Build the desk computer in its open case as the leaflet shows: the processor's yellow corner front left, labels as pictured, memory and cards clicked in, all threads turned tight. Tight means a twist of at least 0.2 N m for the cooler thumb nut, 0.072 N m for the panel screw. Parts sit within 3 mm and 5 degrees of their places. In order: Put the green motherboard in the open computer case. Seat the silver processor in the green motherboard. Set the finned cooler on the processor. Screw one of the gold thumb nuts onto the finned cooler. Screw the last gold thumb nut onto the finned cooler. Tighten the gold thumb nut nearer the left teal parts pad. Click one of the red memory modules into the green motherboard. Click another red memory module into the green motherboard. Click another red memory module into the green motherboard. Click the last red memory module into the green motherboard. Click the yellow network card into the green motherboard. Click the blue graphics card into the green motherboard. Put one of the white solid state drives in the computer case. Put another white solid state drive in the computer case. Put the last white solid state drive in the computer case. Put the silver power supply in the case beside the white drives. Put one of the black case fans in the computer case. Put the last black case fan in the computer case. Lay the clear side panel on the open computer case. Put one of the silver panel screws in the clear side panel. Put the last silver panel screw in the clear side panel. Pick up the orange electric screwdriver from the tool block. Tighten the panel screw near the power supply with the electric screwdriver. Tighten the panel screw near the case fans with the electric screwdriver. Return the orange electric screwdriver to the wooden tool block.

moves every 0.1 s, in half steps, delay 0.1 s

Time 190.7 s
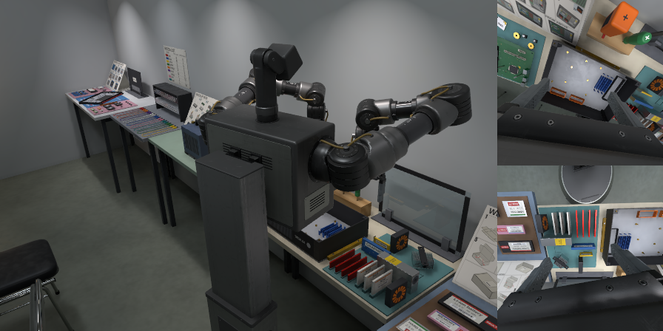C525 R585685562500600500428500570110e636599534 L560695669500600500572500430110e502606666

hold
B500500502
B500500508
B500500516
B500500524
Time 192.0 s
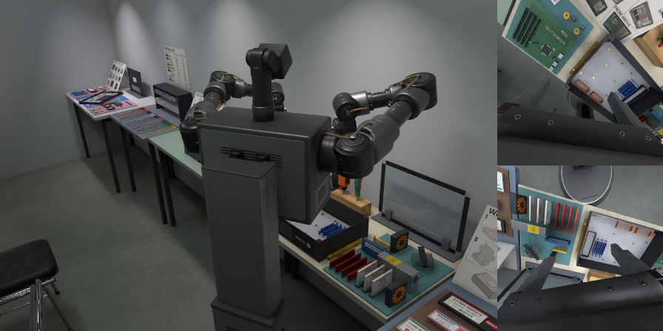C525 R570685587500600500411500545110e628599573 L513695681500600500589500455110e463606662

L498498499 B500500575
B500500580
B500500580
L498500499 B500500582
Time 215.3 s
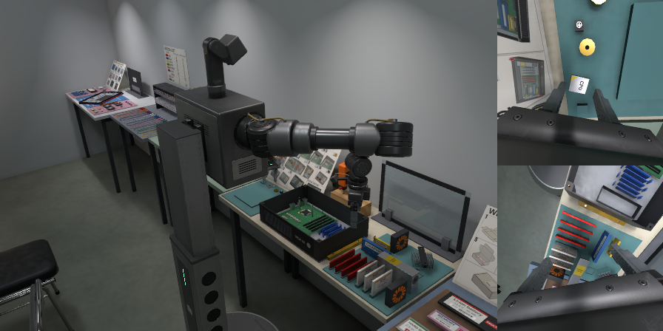C525 R581713570500600500534500594110e592616518 L509762745500600500406500467052e465649747

L503528499
L502516501500498500500
hold
hold
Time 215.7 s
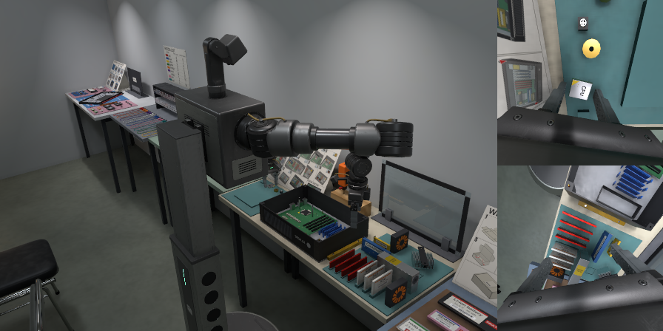C525 R582713570500600500534500594110e592616518 L510766745500600500406500465052e467652745

hold
L500500500500500500460
L500500500500500500460
L500500500500500500460
L498500499500500500464
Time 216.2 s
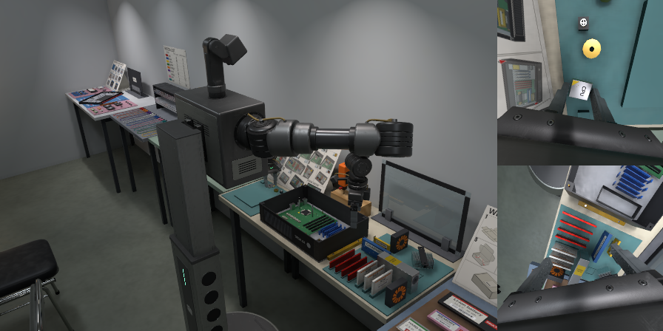C525 R581713570500600500534500594110e592616518 L510766745500600500406500465036e467652745

hold
hold
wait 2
L500464500
L500426500
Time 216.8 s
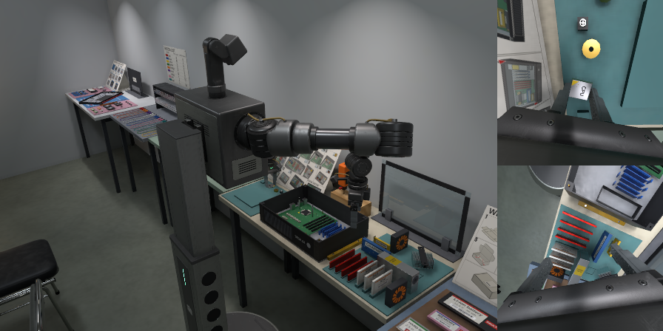C525 R581713570500600500534500594110e592616518 L510766745500600500406500465035e467652745

L502404501e482430527
L498406499
L498406499
L500414500
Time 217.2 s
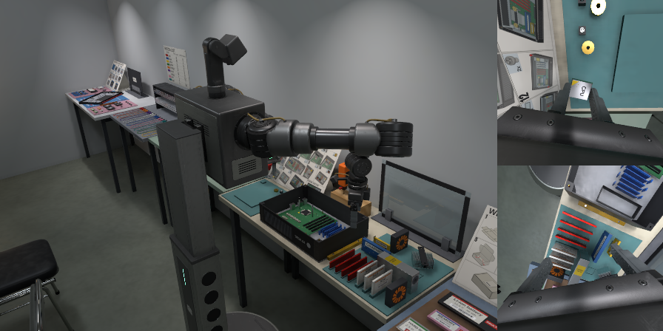C525 R581713570500600500534500594110e592616518 L510750745501600500406501465035e463640750

L499446502
L499478502
hold
hold
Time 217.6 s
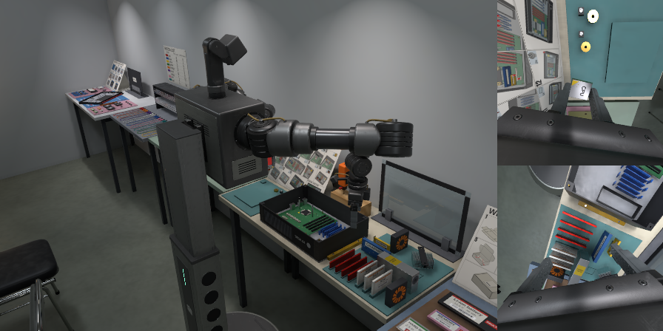C525 R581713570500600500534500594110e592616518 L509738745500600500406500465035e460633752

hold
L508500484500516500500
L516500465500536500500
L530500441500564500500
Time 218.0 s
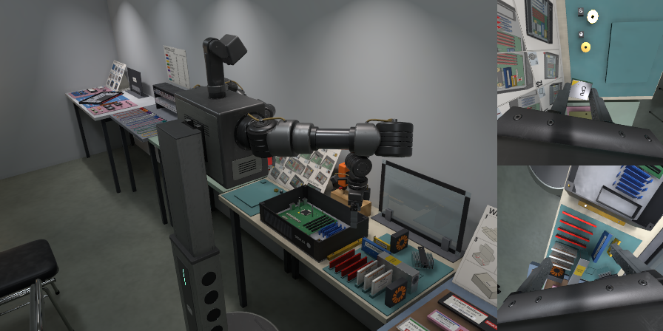C525 R581713570500600500534500594110e592616518 L511738743500600500404500473035e462633751

L541500421500586500500e560490478
L546500406500600500500e572488471
L548498402500604500500e579488464
L547500404500604500500e581490458
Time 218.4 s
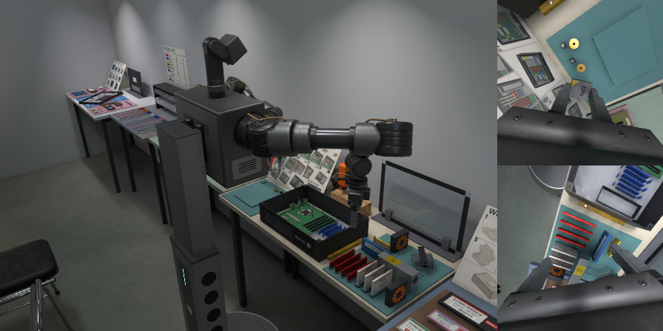C525 R582713570500600500534500594110e592616518 L519738727500600500405500533035e476631746

L547498404500604500500
L544502405500604500500
L546500406498602499500
L547500404498602499500
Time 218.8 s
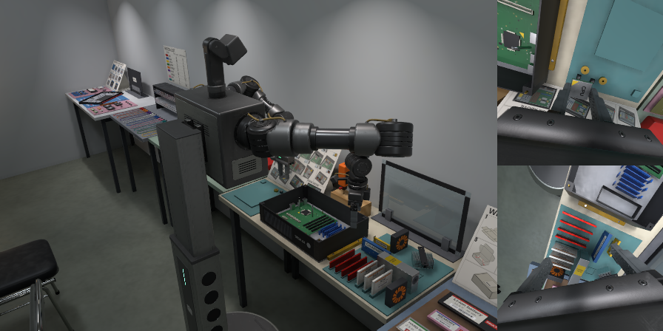C525 R581713570500600500534500594110e592616518 L527738710500600500445500583035e489630738

L546500406500602500500e570504434
L544502405500604500500e565510431
L545506407500602500500e565504423
L546520406499602497500e568512413
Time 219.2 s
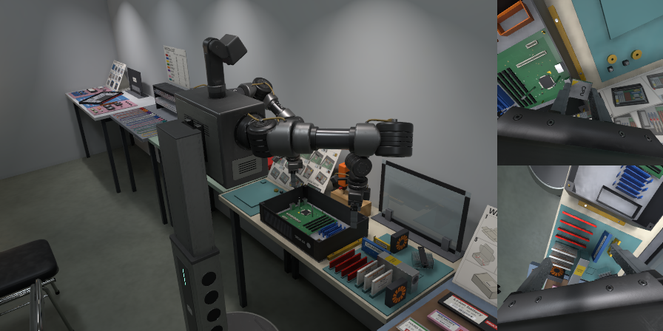C525 R582713570500600500534500594110e592616518 L537738690500600500514500599035e503631725

L544540409501598498500e555536414
L537568426500580500500e532574427
L526590447498556499500e518588437
L512584472499532497500e506574456
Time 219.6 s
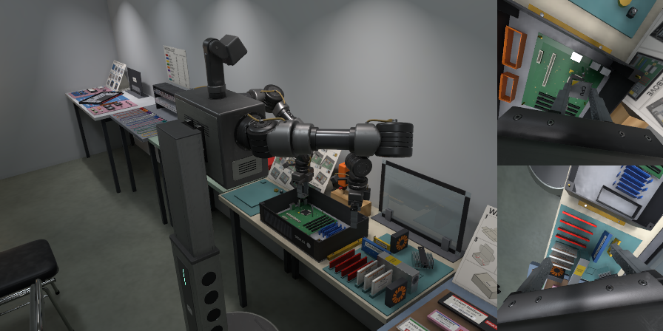C525 R582713570500600500534500594110e592616518 L547749671499600500576501565035e515643705

L505562489499518497500e499556473
L502532497e495532489
Le497516498
hold
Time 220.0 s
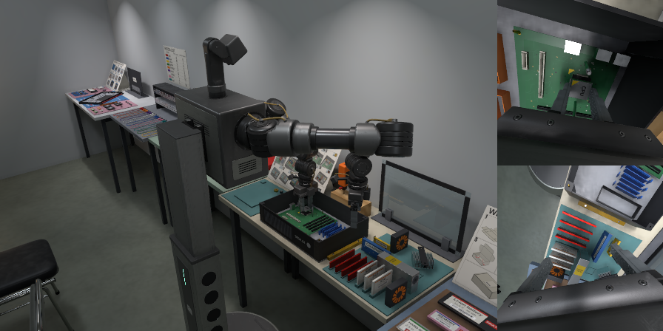C525 R581713570500600500534500594110e592616518 L548760668500600499583500556035e515650701

hold
hold
L499506504502500501500
L499514504
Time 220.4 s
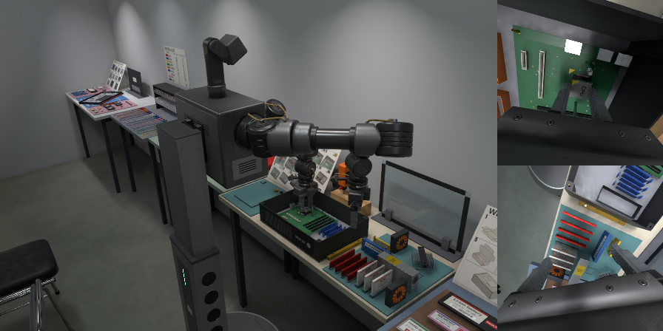C525 R582713570500600500534500594110e592616518 L548760668500600499583500556035e515650701

L499514502500502500500
L497512501
L497508501
L500506500e494512501
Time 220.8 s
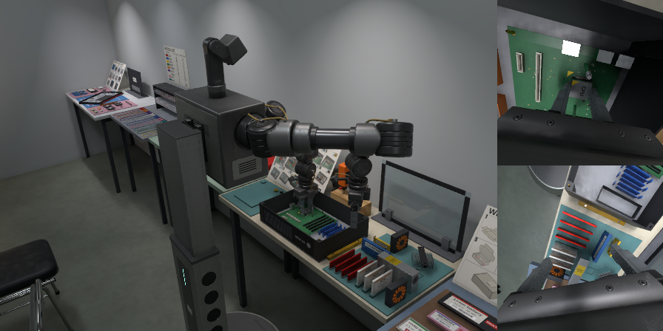C525 R582713570500600500534500594110e592616518 L548763669500600500583500555035e514652700

L500502500
hold
hold
L500500500500500500510
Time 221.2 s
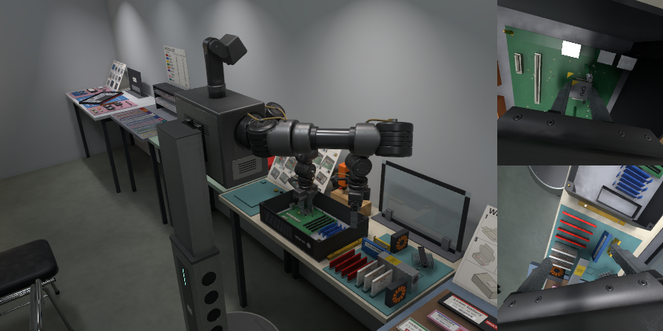C525 R582713570500600500534500594110e592616518 L548763669500600500583500556035e514654701

L500500500500500500508
hold
hold
hold
hold
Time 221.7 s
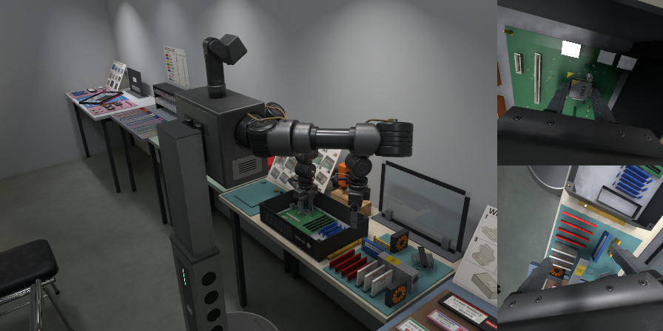C525 R581713570500600500534500594110e592616518 L548763669500600500583500556043e514654701

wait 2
R516508498500510500500 L499482502
R536520497500524500500 L494460506
R565540496500544500500 L482428517
R591554493500560500478 L466406530500498500500
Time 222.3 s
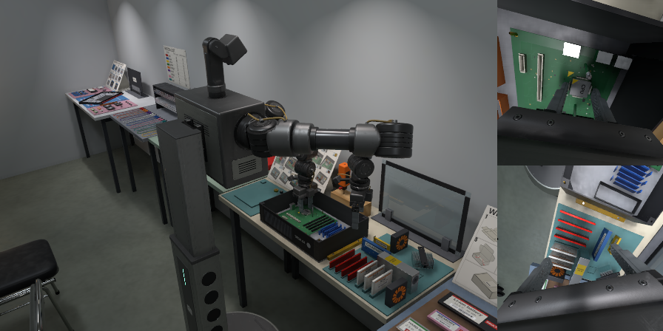C525 R586716570500600500544500590110e592618517 L547758669500600500583500555043e513648705

R605562493500568500500 L444408552
R610564494501572498500 L426424568499496502500
R611564492501574498500e513536535 L410440582
R611564492499574497500 L405446585499496502500
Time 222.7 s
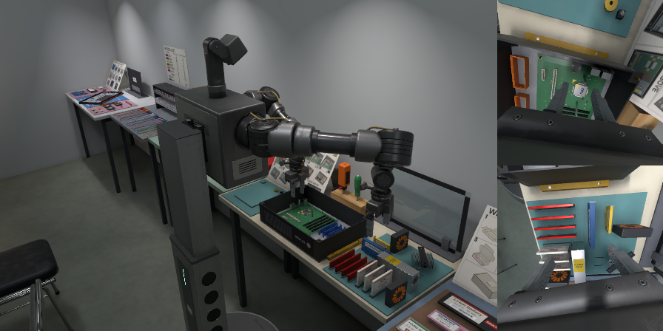C525 R605727569499600500577501564092e593624520 L537742678501600500582499557043e507638719

R611564492499572497500 L400450585
R611564492499572497500 L403450584501496503500
R609564491501572498500 L402450586e397450578
R601560493501566498500 L402452586500496500500
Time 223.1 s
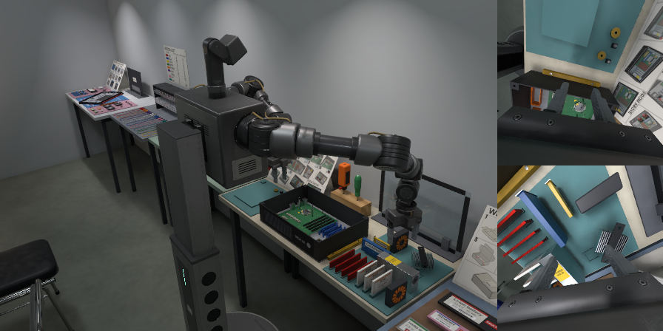C525 R630742567499600499599501511088e596637535 L515730697501600500581500559043e484626742

R578546494499552497500 L402452586
R554530498499536497500 L399450586499496502500
R526512501499518497500 L403450584
L407454578501498503500e355482533
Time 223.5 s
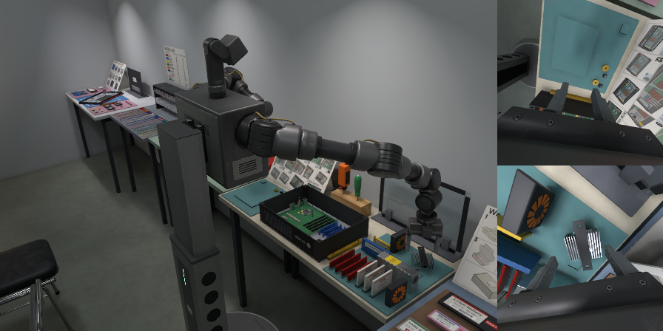C525 R644750566499600500598501480088e595646548 L498721712501600500580499561043e463619752

L427464559502498501500
R501502498 L452476540
L478488522
hold
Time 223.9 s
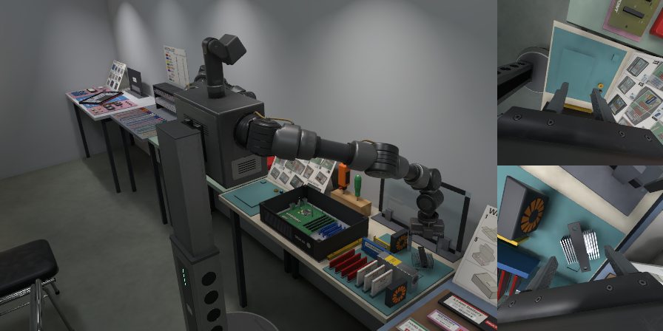C525 R644750566500600500597500477088e595647550 L483713725501600500579499562043e438616756

hold
hold
hold
L498500499500498500500
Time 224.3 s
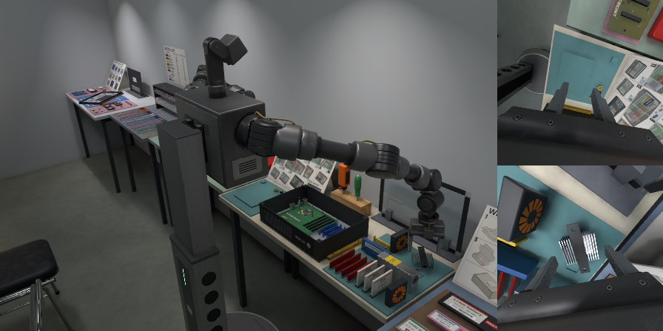C525 R645751566500600500597500477088e595647550 L482713726500600500579500562043e437616756

hold
R500498500
hold
hold
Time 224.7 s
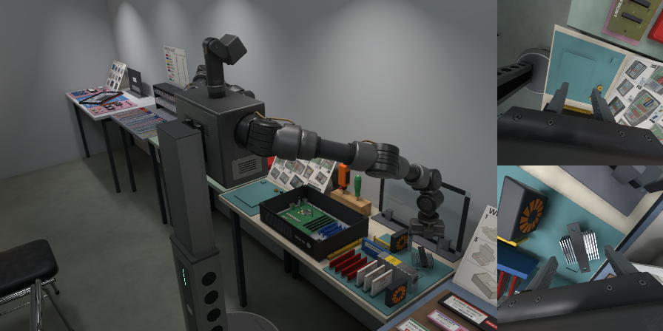C525 R645750566500600500597500477088e595647549 L482713726500600500578500562043e437616756

R498500499
hold
hold
R500532500500498500500
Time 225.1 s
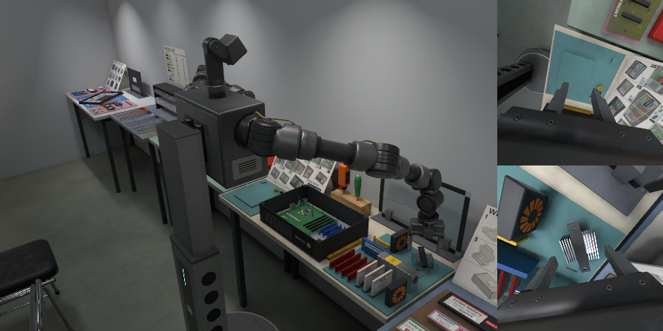C525 R645750566500600500597500477088e595647549 L482713726500600500578500562043e437616756

R500560500500496500500
R497564501
R501542503
R501524503
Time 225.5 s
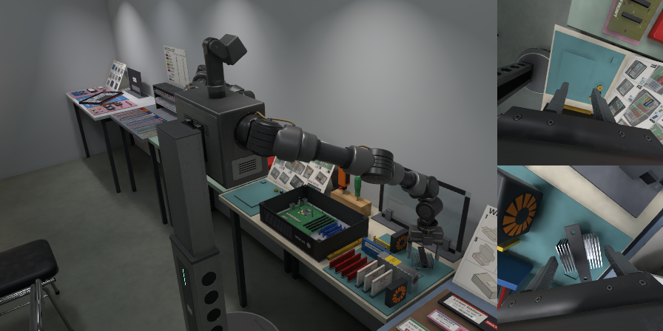C525 R645759566499600500598500479088e592655556 L482713726500600500578500562043e437616756

R500514500
hold
hold
hold
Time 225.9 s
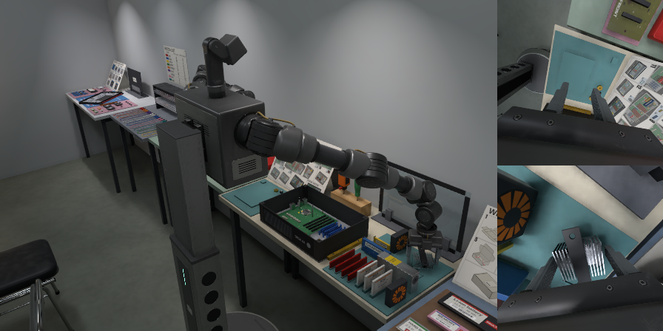C525 R645763566500600500598500479088e590660560 L482713726500600500578500562043e437616756

R500500500500500500460
R500500500500500500460
R500500500500500500460
R498500499500500500460
R498500499500500500490
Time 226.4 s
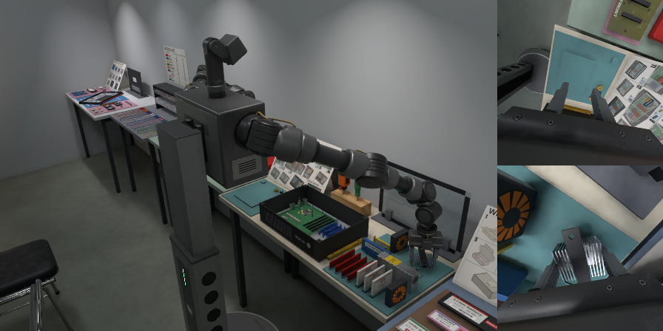C525 R645763566500600500598500479070e590660560 L482713726500600500578500562043e437616756

R500500500500500500490
R500500500500500500490
hold
hold
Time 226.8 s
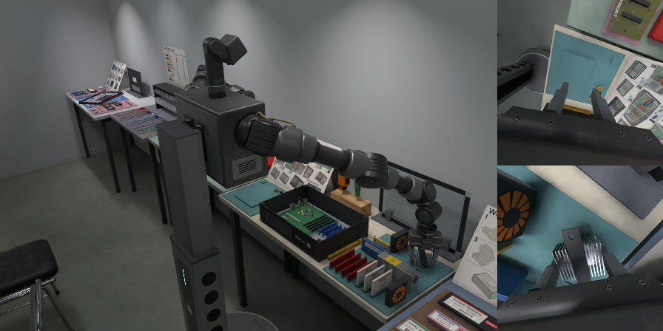C525 R645763566500600500598500479070e590660560 L482713726500600500578500562043e437616756

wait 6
R500466500
R500428500
R503402499
R498400499e522408438
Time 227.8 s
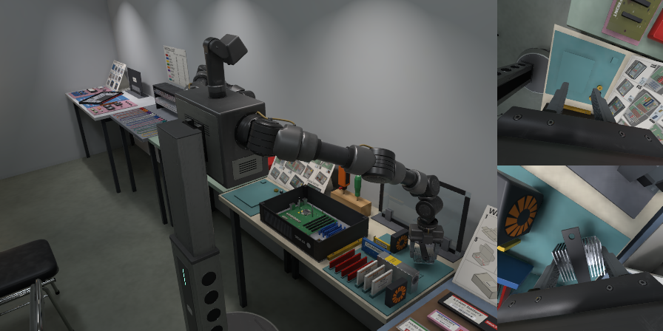C525 R645752566500600499598500479070e594648550 L482713726500600500578500562043e437616756

R498400499
R497408501
R499440502
hold
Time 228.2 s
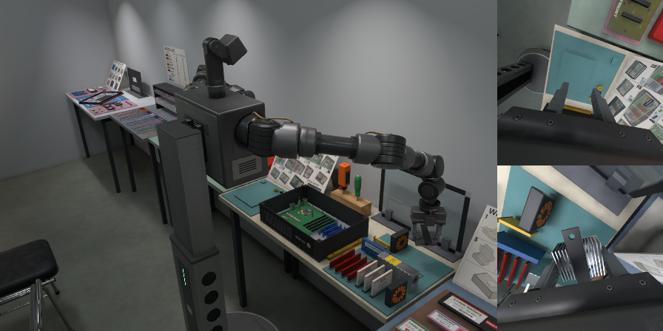C525 R645736566500600500598500479070e597636542 L482713726500600500578500562043e437616756

hold
hold
hold
R486496514501496498500
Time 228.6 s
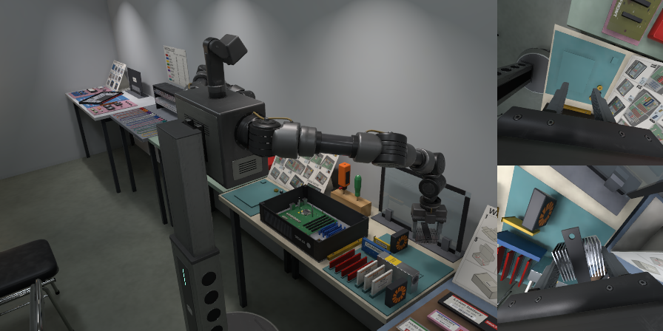C525 R645735566500600500598500479070e597634542 L482713726500600500578500562043e437616756

R468494534501492498500
R441494564500486500500
R422492585500482500500
R411492597500478500500 L499500502
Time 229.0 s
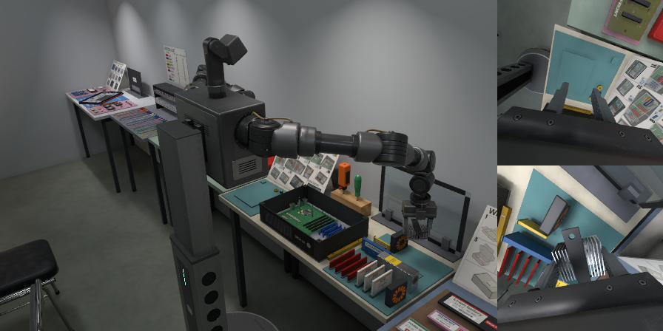C525 R634734577501600500599499488070e597633540 L482713726500600500578500562043e437616756

R406492601501478503500
R405494600501478503500
R405494600500478500500
R407494599500478500500
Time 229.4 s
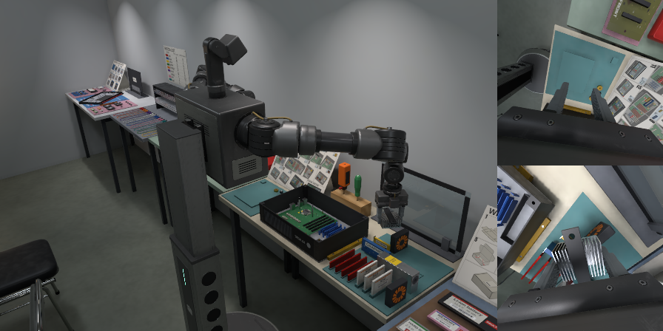C525 R615733597501600500600499504070e598632548 L482713726500600500578500562043e437616756

R407494599502478501500
R408492598501478503500e496502582
R405492600500478500500e492500595
R406492601500478500500e486502601
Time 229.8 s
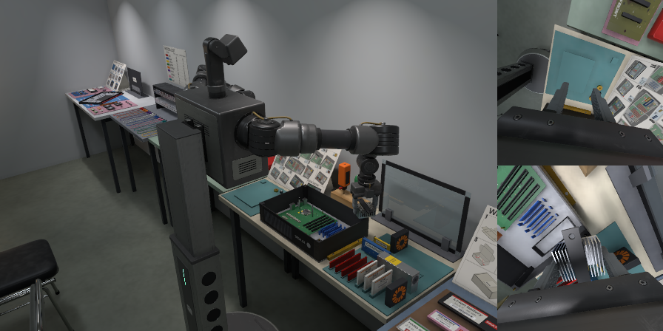C525 R599732615500600500599500517070e597633560 L482713726500600500578500562043e437616756

R405494600500478500500e478508601
R407496599500478500500e471510605
R407498599500478500500e463508610
R407504599500478500500e454508611
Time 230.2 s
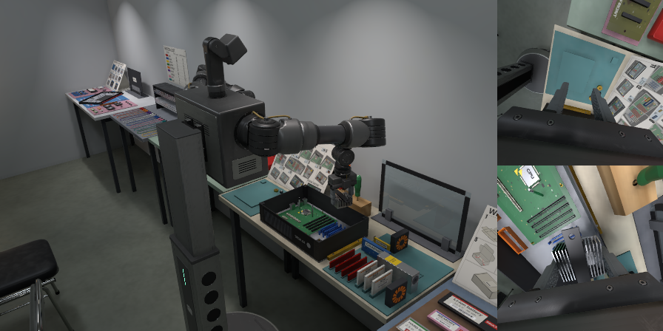C525 R579732635500600500595500532070e593634580 L482713726500600500578500562043e437616756

R410512596502478501500
R407518596502478501500
R408522595500478500500
R416526590500480500500
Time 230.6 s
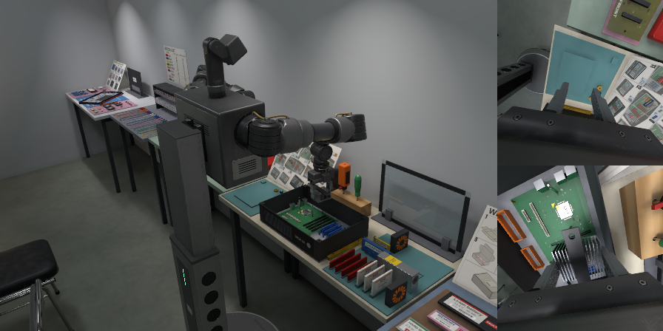C525 R558736658500600499587500548070e578639608 L482713726500600500578500562043e437616756

R426534578501484498500
R453552548503490499500
R481566518
R499562502
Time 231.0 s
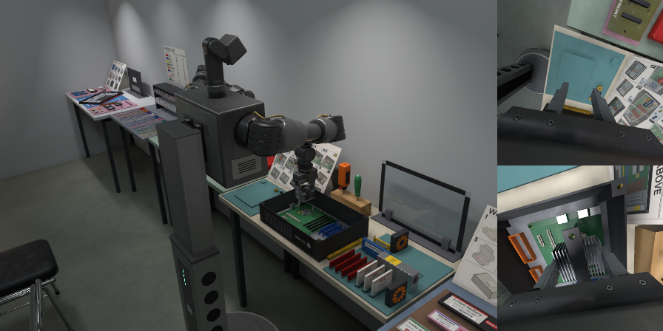C525 R547746669500600500583500555070e565646619 L481713726500600500578500562043e437616756

R504544498
R504520498
hold
hold
